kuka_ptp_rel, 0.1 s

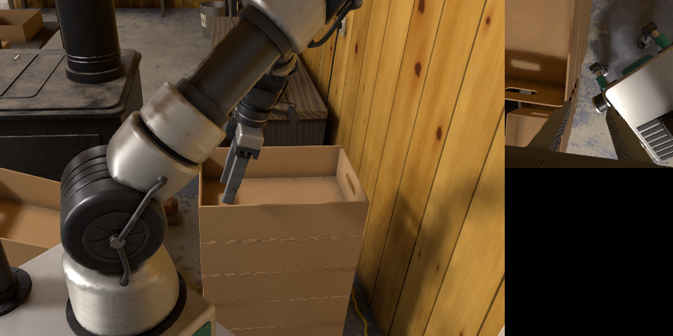R joints 32 43 56 118 -29 46 -94, 386 147 860, -18 19 -96, -71 -70 0, 60. Torso joints 163. Camera -213 -390 1426, 66 52 -54, 63 -77 3

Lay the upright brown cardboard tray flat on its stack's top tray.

END
